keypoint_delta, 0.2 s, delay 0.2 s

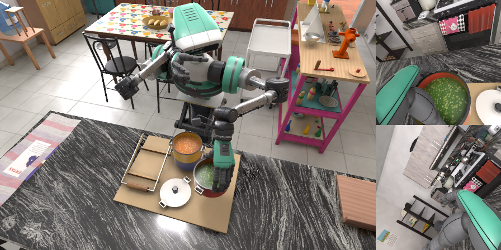R 17 444 713, 81 -12 -58, -58 -2 -81, 96, tips 15 -12 123, 21 106 124, 4 106 125, -13 107 122, -28 104 102. L 62 722 451, -27 96 -6, -16 2 99, 96, tips 16 25 117, 22 -115 119, 4 -115 122, -13 -111 120, -27 -103 103. Base. Camera 922, -2 72 69, 100 3 0

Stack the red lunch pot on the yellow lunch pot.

R500500501 L482486535533499520462499520t496474507i497523506m501517503r502511503l499499499 B500500500
